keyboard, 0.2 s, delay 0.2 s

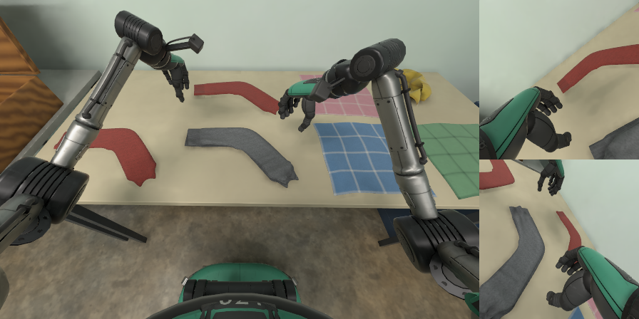R 146 337 365, 1 100 -1, -59 1 80, 48, tips 15 15 125, 21 78 125, 4 79 125, -12 79 122, -27 81 109. L -179 336 496, 0 100 0, 2 0 -100, 49, tips 15 -15 124, 21 -79 125, 4 -79 125, -12 -79 122, -27 -81 110. Base. Head 0 45. Camera 1237, 0 82 57, 100 0 0

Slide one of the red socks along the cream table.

R> x1 L> x1 B 30 -2 0.0
